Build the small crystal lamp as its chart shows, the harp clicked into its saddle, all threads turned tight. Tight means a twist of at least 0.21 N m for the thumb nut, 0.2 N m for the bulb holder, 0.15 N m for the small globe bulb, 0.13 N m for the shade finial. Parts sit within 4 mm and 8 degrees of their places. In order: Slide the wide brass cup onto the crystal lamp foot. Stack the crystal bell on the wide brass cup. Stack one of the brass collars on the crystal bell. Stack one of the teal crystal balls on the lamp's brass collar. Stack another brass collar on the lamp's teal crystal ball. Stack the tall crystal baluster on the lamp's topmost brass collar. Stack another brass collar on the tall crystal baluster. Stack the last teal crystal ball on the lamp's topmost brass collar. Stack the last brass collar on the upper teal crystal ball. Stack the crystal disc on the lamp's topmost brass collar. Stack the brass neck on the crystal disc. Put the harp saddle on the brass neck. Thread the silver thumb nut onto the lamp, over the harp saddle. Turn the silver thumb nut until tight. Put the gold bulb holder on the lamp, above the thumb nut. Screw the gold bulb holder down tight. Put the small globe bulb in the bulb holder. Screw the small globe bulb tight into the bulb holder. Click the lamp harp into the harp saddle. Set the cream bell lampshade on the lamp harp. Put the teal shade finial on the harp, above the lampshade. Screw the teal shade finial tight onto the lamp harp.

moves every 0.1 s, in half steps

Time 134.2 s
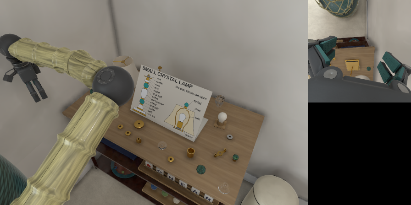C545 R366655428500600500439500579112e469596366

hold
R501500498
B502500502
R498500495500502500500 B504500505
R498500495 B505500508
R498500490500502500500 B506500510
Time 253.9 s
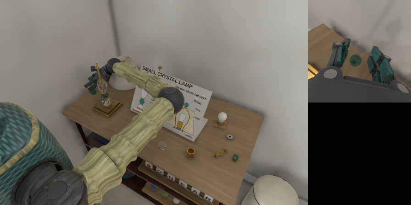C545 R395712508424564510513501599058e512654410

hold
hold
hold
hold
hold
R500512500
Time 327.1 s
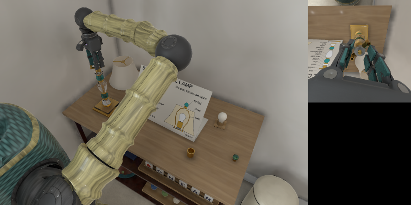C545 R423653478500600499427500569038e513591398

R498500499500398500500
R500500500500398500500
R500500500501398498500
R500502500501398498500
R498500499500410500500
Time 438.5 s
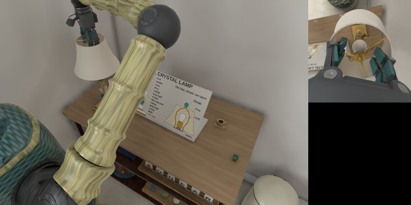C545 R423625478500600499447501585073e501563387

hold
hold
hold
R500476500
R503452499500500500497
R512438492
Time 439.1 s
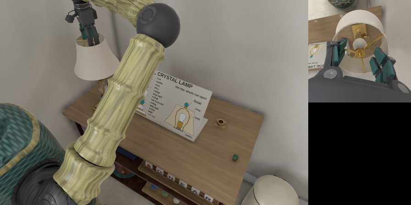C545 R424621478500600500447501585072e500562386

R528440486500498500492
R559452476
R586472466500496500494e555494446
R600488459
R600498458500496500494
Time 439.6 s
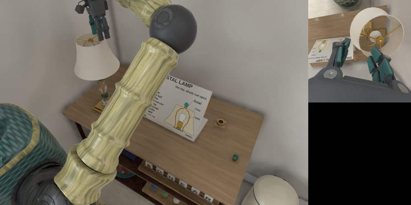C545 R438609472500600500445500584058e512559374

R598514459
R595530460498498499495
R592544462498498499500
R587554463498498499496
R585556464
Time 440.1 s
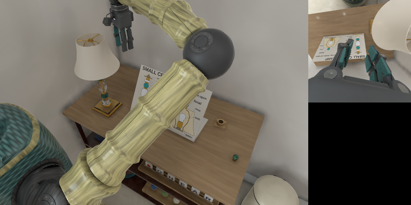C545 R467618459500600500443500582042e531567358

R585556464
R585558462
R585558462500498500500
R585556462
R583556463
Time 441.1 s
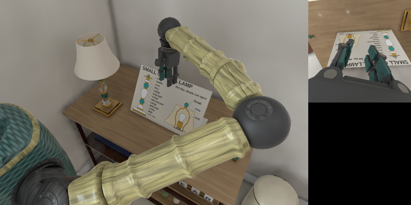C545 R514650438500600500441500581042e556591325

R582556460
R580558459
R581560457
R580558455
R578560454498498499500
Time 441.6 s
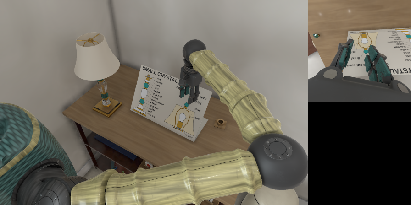C545 R536667426499600500441500581042e562603309

R576560453
R575560451
R573560450501500498500
R572562447e507544442
R570562446e505546445
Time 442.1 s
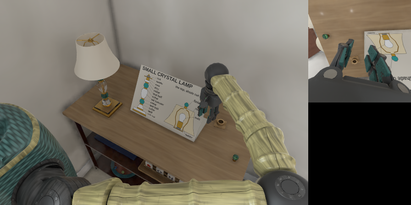C545 R557684412499600500440500580042e565614293

R570562446
R569562445
R567562445
R569562444
R569562445
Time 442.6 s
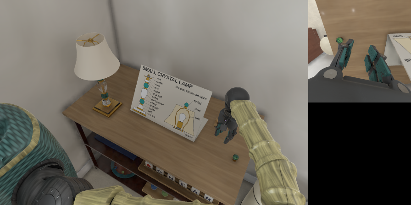C545 R574699398499600500440500580042e564624279

R565558448
R558550454
R542540464
R528526477
R514512489
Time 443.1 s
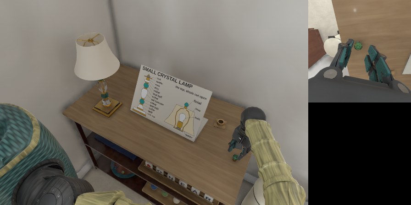C545 R590714385499600500440500580042e563629272

hold
hold
hold
R497518501
R496538500
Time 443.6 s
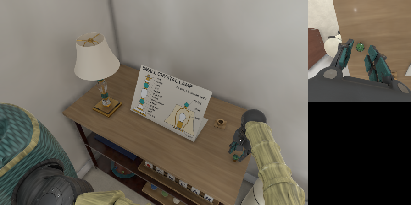C545 R590717385500600500440500580042e563630272

R497544501
R497536501
R497520501
R497508501
hold
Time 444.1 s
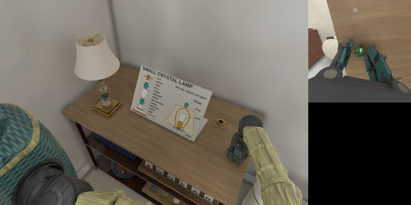C545 R590724385500600500440500580042e564631273

hold
R500498500500500500475
hold
hold
R497500501
hold
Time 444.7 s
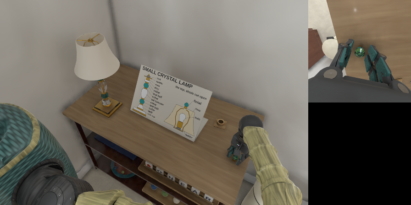C545 R590724385499600500440500580041e564631273

hold
hold
hold
hold
R498498499500500500492
hold
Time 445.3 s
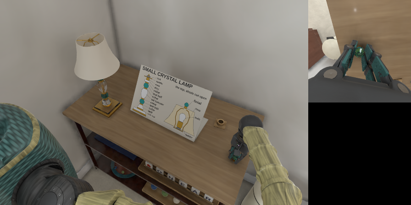C545 R590724385499600500440500580023e564631273

hold
R499498502
hold
hold
R498476499
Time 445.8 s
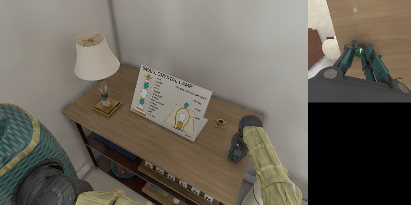C545 R590724385499600500440500580023e564631274

R494452504e498498490
R479432517
R462424531
R445424548
R435430556
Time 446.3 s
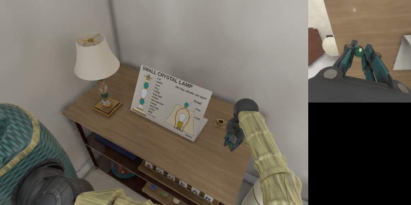C545 R581706393500600500440500580023e564627275

R432434559500498500500
R430436558
R430436558
R432434559e501468555
R430434558e500468559
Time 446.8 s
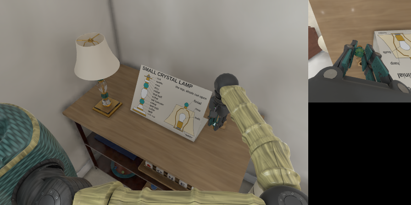C545 R565690407500600500439500580023e565618288

R430436558e498464558
R431436556500498500500e495460559
R429436556e492460560
R425436554500498500500
R423438553
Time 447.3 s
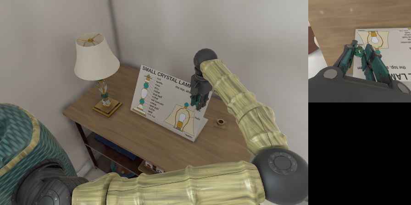C545 R543670424501600500438501579023e563607305

R424438551499498502500
R422438550499496502500
R421440548500496500500
R418442546500496500500
R416442545502494501500
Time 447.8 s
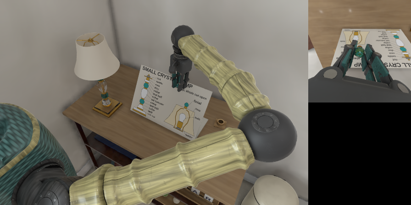C545 R522654438500600499436501576023e558594322

R417442544502494501500
R416444541500494500500e471466559
R414444540500494500500
R413444542499494502500
R413442542500494500500
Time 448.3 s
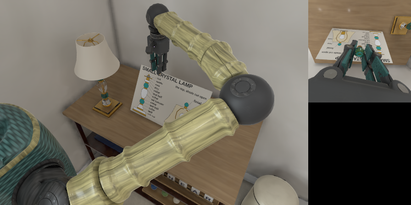C545 R499638450500600499431501573023e549584339

R414444540502494501500
R412446539502492501500
R414446540500492500500
R412444539500494500500
R414444540500494500500
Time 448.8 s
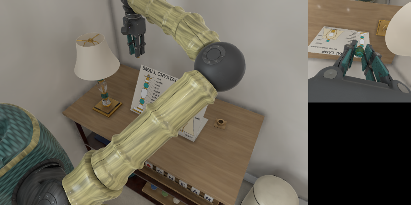C545 R475623461501600499427501568023e536573355

R414444540502494501500
R414446540502494501500
R414444540500494500500
R412446539500494500500
R411448541500492500500
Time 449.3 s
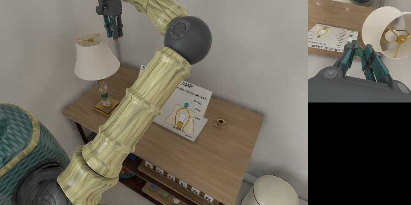C545 R454609471501600499423501564023e518564371

R408462539502484501500
R406480539502476501500
R412498535500472500500
R424510527500472500500
R443514518502476501500
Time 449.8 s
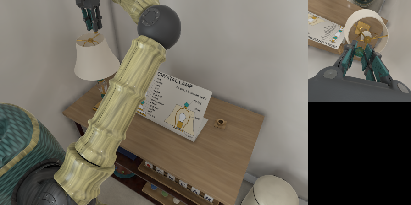C545 R429605482501600499410501544023e502564387

R462510511502482501500
R482504505
hold
hold
hold
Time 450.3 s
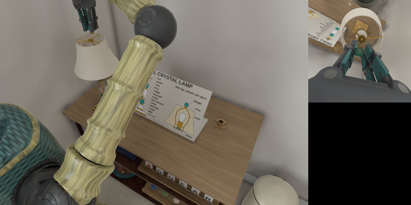C545 R425606483501600500408501539023e499565390

hold
R491500485
R486500472
R490506474
R494514484499500502500
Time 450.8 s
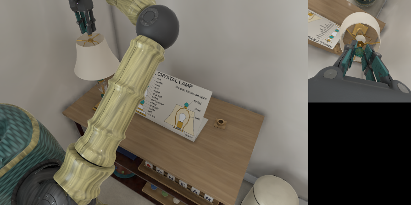C545 R423607478501600500408500539023e500564388

R497520497
R500516500
hold
hold
hold
hold
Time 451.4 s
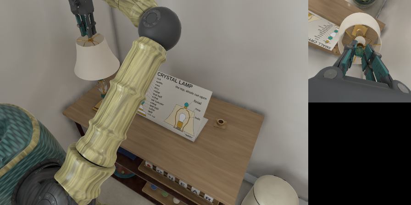C545 R423610478500600500408500539023e502565388

hold
R500500500500500500510
hold
R498502499
R498506499
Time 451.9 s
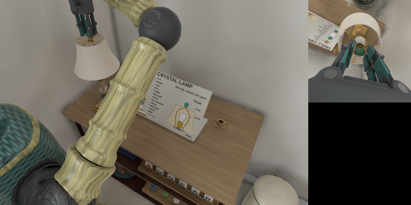C545 R423610478500600500408500539034e502565388

R498508499
R500504500500500500491
hold
hold
hold
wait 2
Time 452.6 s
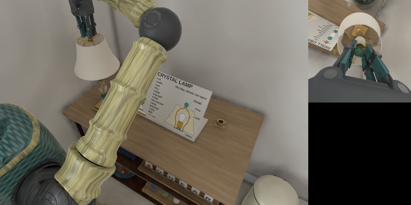C545 R423611478500600500408500539025e502566388

R500500500500542500490e488476488
R500500500500586500490
R498500499500600500490
R499500502498600499500
R500500500498600499500e465452475
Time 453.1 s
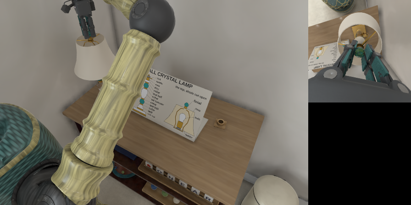C545 R423611478500600499455500589023e497557383

R498500499500602500500
R498500499500602500500
R500502500500600500500
R500502500500600500500e453454472
R498502499500602500500
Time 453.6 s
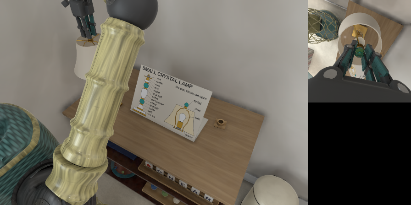C545 R423611478500600500556500583023e486544376

R498502499500602500500
R500502500500600500500e443460476
R499504502498600499500
R497504501500600500500e436464477
R498504499500600500500
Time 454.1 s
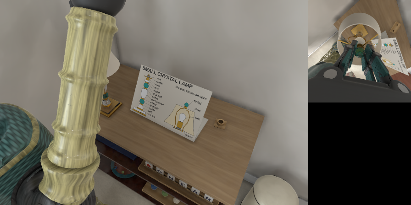C545 R423611478500600500599500511023e470533370

R498504499500592500500e435470479
R500504500500558500500
R499504502500520500500
hold
hold
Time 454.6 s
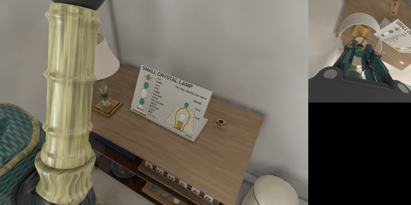C545 R423611478500600500594500467023e461529367

R498500499
R498496499e518506504
R500492500e528510506
R502488501e524510506
Re514506504
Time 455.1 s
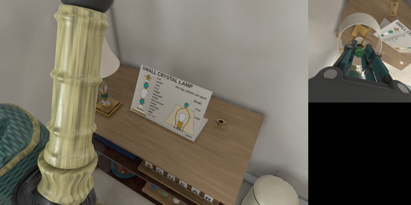C545 R424610478500600500594500467023e465531368

R496496500500500500500
R496496500
hold
R500498500
hold
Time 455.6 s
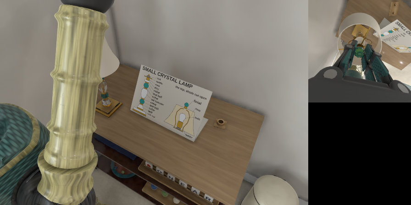C545 R423610478500600500594500467023e465531368

R500502500
R500508500e517506506
R500512500e525512509
R500512500e525512509
R500508500e519510506
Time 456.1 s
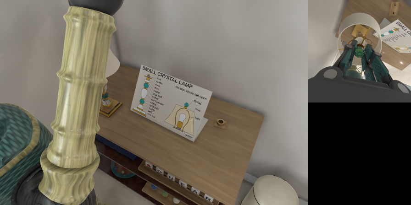C545 R423612478500600500594500467023e469533369

hold
hold
hold
R498510499e511506505
Re518510508
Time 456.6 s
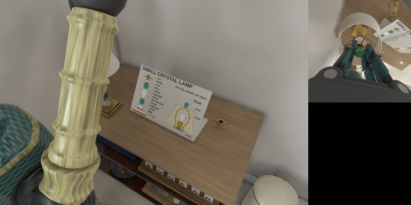C545 R423612478500600500594500467023e471534370

R499512502
R499512502499500502500
hold
hold
R499504502e509506504
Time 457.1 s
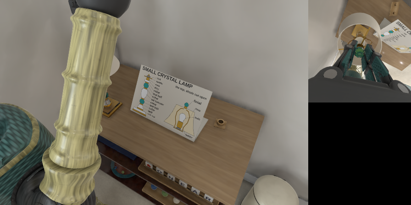C545 R423612478500600500594500467023e472534370

R499498502e516510507
R499492502e521512507
R502486501e519510506
Re512506503
hold
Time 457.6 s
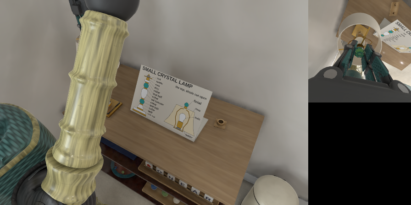C545 R424610478499600500594500467023e476537372

hold
R498504499e509506504
R498508499e518512508
R500512500e522514510
R500510500e522514510
